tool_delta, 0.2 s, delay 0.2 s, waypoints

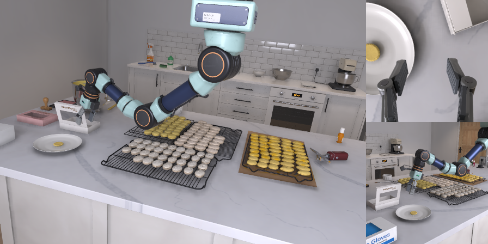R -416 462 1261, -29 94 20, 57 0 82, 57. Base. Camera 562, 3 32 95, 100 -9 0

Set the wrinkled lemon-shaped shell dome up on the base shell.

R475600489498499504500 B500500500
